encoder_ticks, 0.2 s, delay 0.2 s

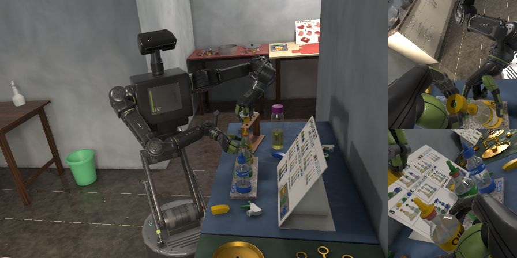R joints 43 -15 -94 88 -29 -79 157, 379 296 910, 42 84 -34, 89 -45 1, 74, tips 15 2 125, 24 91 125, 6 91 125, -10 40 66, -22 40 60. L joints 123 76 -113 104 132 -78 -61, 383 305 1051, 0 -1 -100, -5 100 -1, 28, tips 16 -25 124, 24 -68 125, 7 -69 125, -10 -43 56, -22 -42 51. Torso joints 405. Base. Camera 1625 -309 1642, -88 25 -41, 33 94 -11
2538,1878,983,3048,1722,1146,3835,74,15,2,125,24,91,125,6,91,125,-10,40,66,-22,40,60,3447,2911,762,3230,3551,1158,1351,28,16,-25,124,24,-68,125,7,-69,125,-10,-43,56,-22,-42,51,405,0,0,2048

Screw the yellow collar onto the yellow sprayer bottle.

2539,1874,983,3043,1724,1149,3836,74,15,2,125,24,91,125,6,91,125,-10,40,66,-22,40,60,3447,2911,762,3230,3551,1157,1351,13,18,-46,118,22,-57,122,7,-58,121,-10,-43,56,-21,-42,51,405,0,0,2048
